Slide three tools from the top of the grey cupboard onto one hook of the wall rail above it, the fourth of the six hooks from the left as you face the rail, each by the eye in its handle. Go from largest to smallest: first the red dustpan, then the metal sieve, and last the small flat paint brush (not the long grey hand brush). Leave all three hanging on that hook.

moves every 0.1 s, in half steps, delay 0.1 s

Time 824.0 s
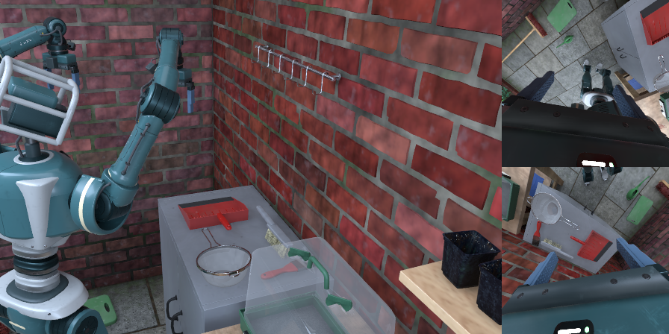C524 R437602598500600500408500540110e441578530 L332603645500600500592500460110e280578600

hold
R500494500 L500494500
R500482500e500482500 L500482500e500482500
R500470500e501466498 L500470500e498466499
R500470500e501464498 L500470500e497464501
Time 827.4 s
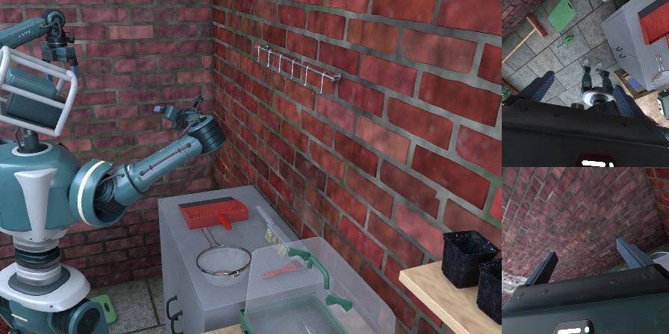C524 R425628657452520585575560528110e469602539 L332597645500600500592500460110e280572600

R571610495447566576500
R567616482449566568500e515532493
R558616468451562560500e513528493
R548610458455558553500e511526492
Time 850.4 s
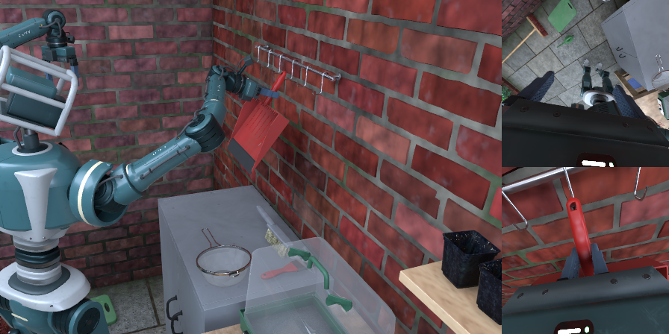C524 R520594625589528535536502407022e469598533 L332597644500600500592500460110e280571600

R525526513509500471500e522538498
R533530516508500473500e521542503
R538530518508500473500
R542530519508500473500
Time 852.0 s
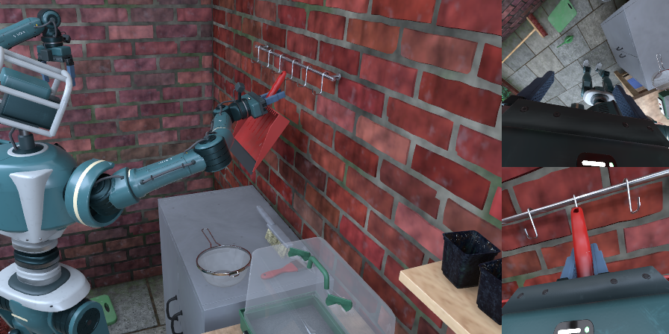C524 R525593627589469534536503407022e476614535 L330597643501600500592499460110e280572600

R534532516
R520522509498500499500
R505512503496500503500
R493502496492500510500
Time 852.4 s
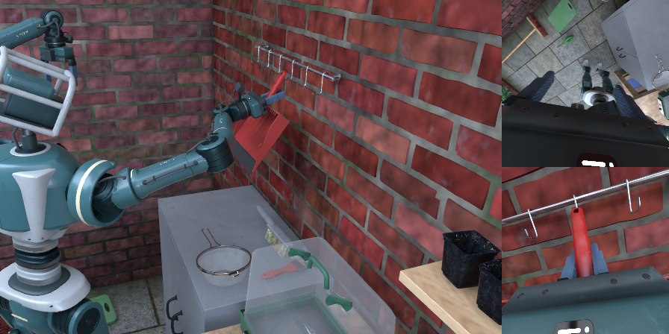C524 R525593627589469534537503407022e476614534 L332597644500600500592500460110e280572600

R488500493488500518500
R483496493488500523500
R483494493488502526500
R483496493486502529500
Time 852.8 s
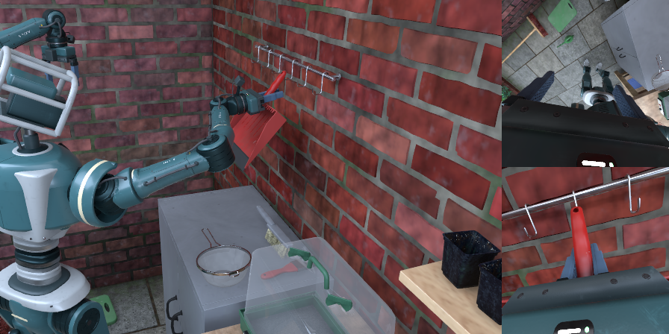C524 R523593626592484536537501407022e476612532 L332597645500600500592500460110e280572600

R485496494487500532500
R485496494488500530500
R485494494488500530500
R485492494488502530500
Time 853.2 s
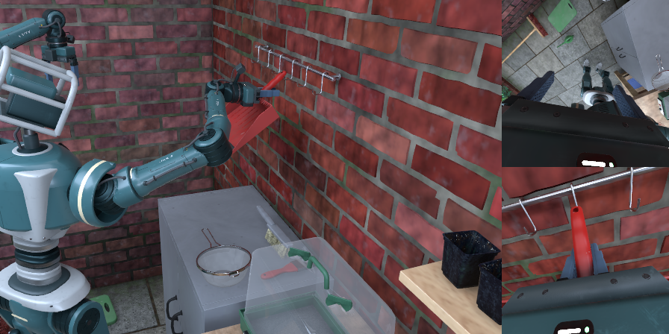C524 R520592625593508536537500407022e474607532 L332597645500600500592500460110e280572600

R487490495489502528500
R489490496489500528500e484474512
R491494495491500525500e485476510
R491494495492500519500
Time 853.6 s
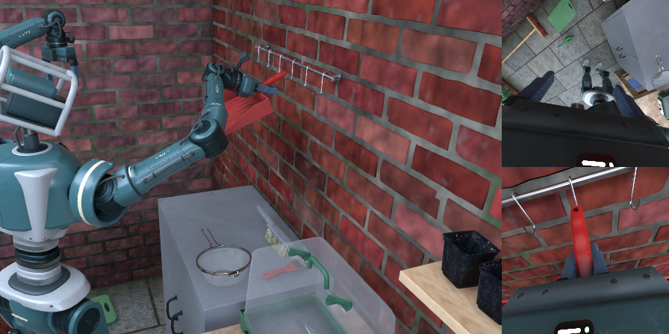C524 R517590624589530535536500407022e471602535 L332597645500600500592500460110e280571600

R493496496494500515500
R496496498496500511500
R498498499
hold
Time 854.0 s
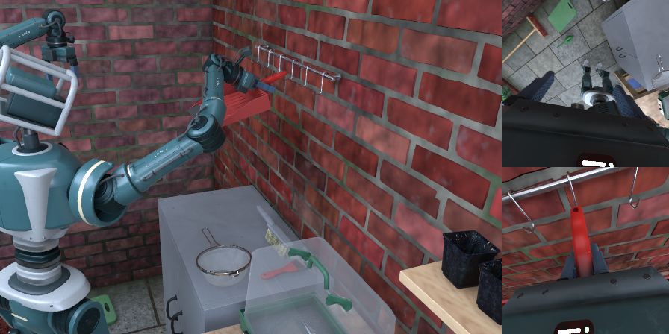C524 R516589623586539534536500407022e469600537 L332597645500600500592500460110e280571600

hold
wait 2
R496502498
R496504498
R496506498
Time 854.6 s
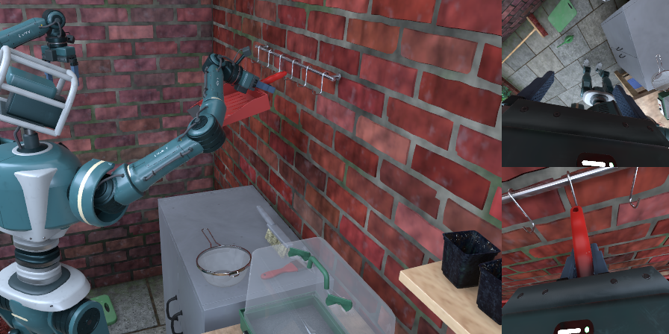C524 R516590623586539534536500407022e469600537 L332597645500600500592500460110e280571600

R496508498
R496510498
R494510499
R494510499
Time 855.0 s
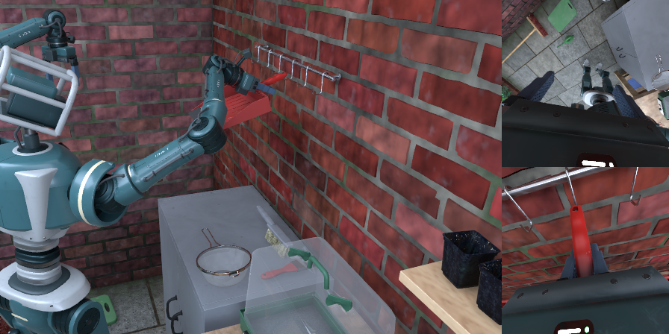C524 R516591623586539534536500407022e470600536 L332597645500600500592500460110e280571600

R492510498
hold
hold
hold
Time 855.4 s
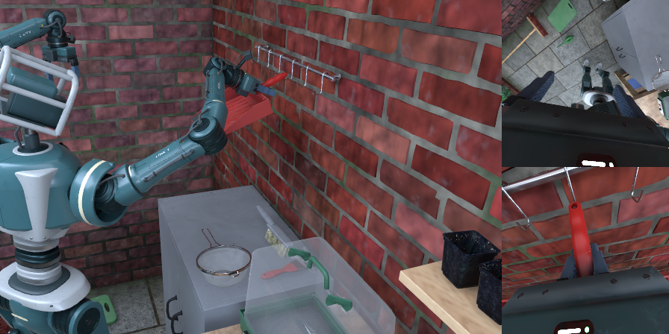C524 R517592623586539534536500407022e470601536 L333597645500600500592500460110e280571600

R490500497499500502500
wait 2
R490496497494502511500
R490494497491502520500
R489490496491502525500
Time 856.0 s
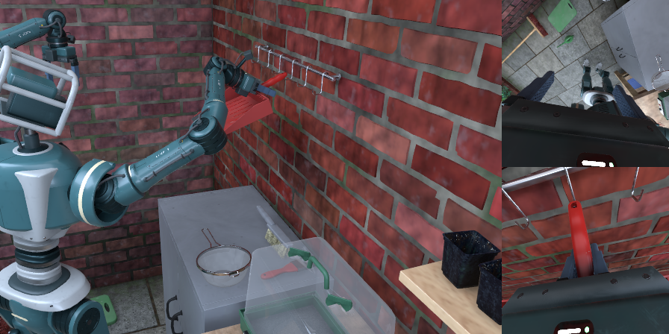C524 R516593623584543532536500407022e469600537 L332597645500600500592500460110e280571600

R492494498490500522500
R494498499494500515500
R498504499497500510500
R499506497
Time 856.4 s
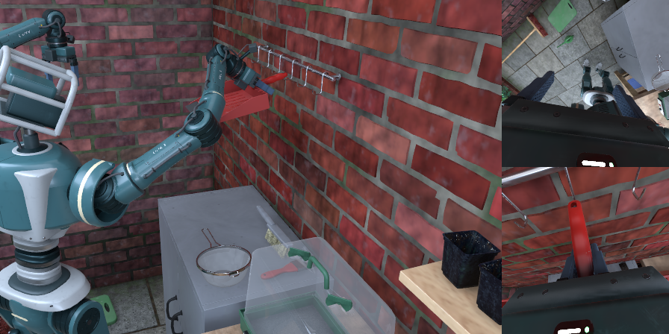C524 R515591623577556529536500407022e466597542 L332597645500600500592500460110e280571600

R501506498
R500504500
hold
R498500499
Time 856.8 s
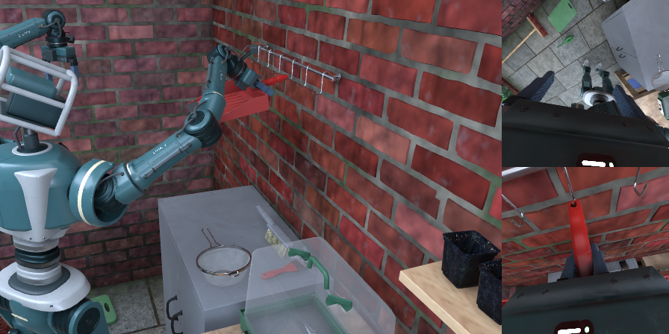C524 R515593623576558529536500407022e467598542 L332597645500600500592500460110e280571600

hold
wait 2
R500504500
R502508501498502499500
R504508502501502494500
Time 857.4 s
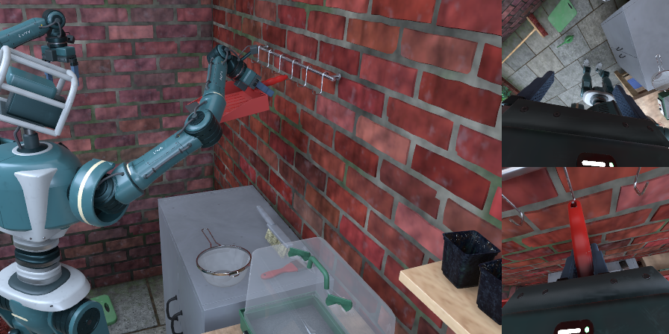C524 R515593623576557529536500407022e467598541 L332597645500600500592500460110e280571600

R504506502503500490500
R506506501504498489500
R508506502506500485500
R511508504508500481500
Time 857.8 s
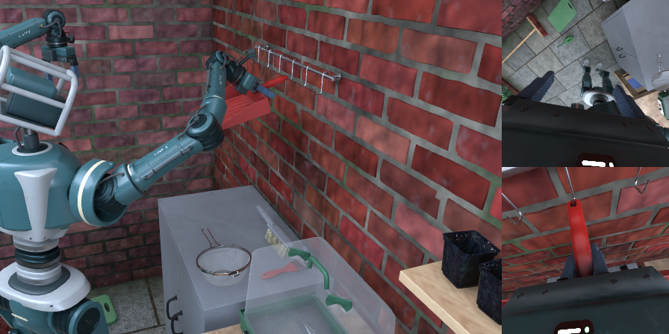C524 R516595623581551530535499406022e469600539 L332597645500600500592500460110e280571600

R513510505510500478500
R515510506510500474500
R517508507511500472500e511516483
R519508508511500472500e510516485
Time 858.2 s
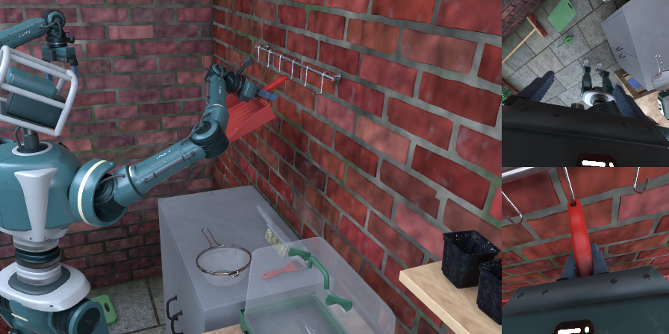C524 R519597624589533533535499406022e472604536 L332597645500600500592500460110e280571600

R519506508512500470500e510518490
R519506508512500470500
R520504509511500472500
R520504509511500472500
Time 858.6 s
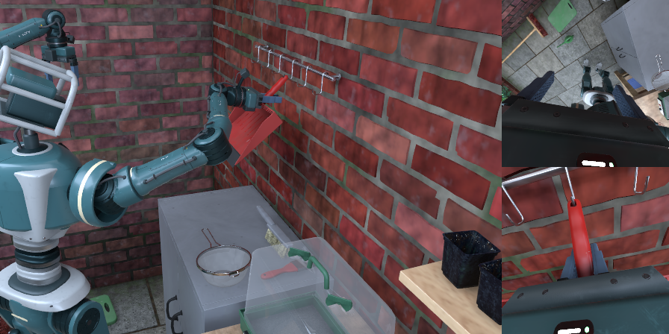C524 R523598626594508534534500406022e474608534 L332597645500600500592500460110e280572600

R521502507512500470500
R521500507512500470500
R521500507512500470500
R519498508512500470500
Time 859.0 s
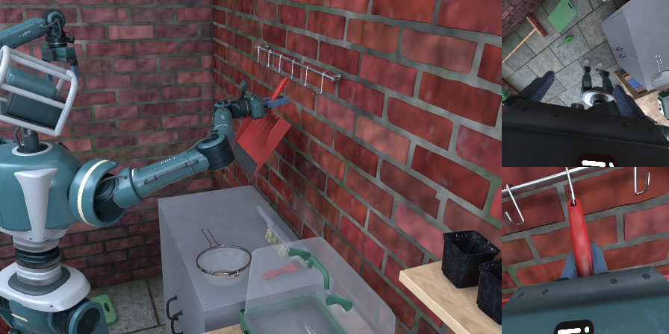C524 R528599628593484534534501406022e476613535 L332597645500600500592500460110e280572600

R518496510511500472500
R516494509509498475500
R515496506508498477500e505524516
R514496503506500481500
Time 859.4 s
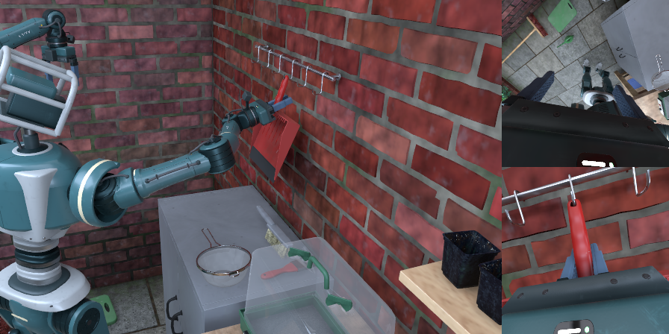C524 R532598630587462532535501406022e476616538 L332597645500600500592500460110e280572600

R514496503506502485500
R511494506505500487500
R507496504504500489500
R507498504503500490500
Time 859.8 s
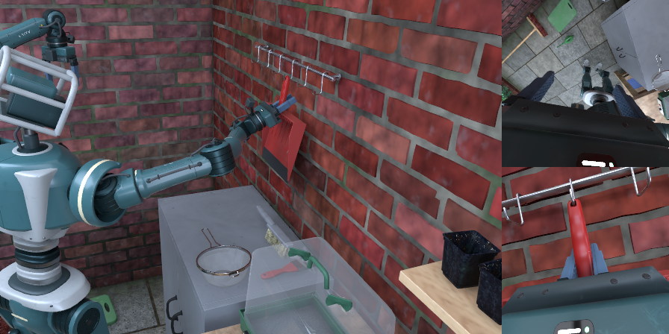C524 R535598631581449529535501406022e477620541 L332597645500600500592500460110e280571600

R508496502504500493500
R506498501503500495500
hold
hold
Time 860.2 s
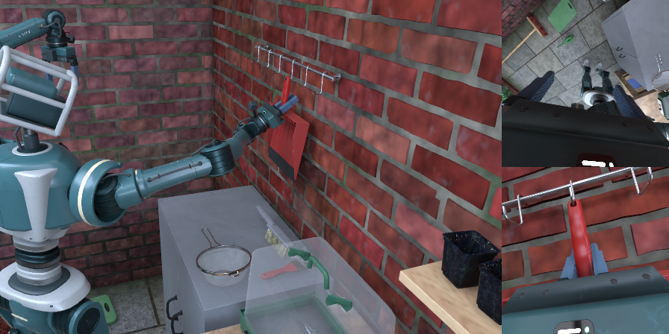C524 R537598632578444528535502406022e476621544 L332597645500600500592500460110e280571600

hold
R498498499500500500533
hold
hold
